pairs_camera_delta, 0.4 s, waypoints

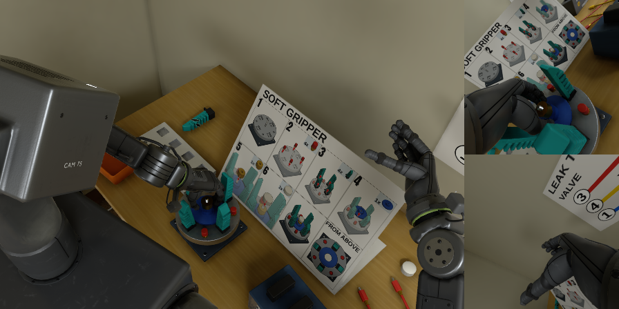R 250 -23 729, -71 -64 29, 67 -48 57, 81, tips 13 -10 103, 18 89 104, 3 90 105, -11 90 102, -24 88 86. L -61 113 1043, -2 63 78, -91 30 -27, 33, tips 13 -16 104, 20 -62 105, 6 -62 105, -8 -34 56, -18 -32 50. Base. Camera 998, 0 -62 -78

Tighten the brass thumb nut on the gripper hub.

R: position x=+1 y=+0 z=+0 rotation rx=+0.0 ry=+0.0 rz=+0.0 | L: position x=+1 y=-2 z=-1 rotation rx=+0.7 ry=-8.1 rz=-11.3 grip=-1 thumb thumb_x=+0 thumb_y=+0 thumb_z=+0 index index_x=+0 index_y=+1 index_z=+0 middle middle_x=+0 middle_y=+1 middle_z=+0 little little_x=+0 little_y=+0 little_z=+0 | base forward=+0 left=+0 turn_left=+0.0
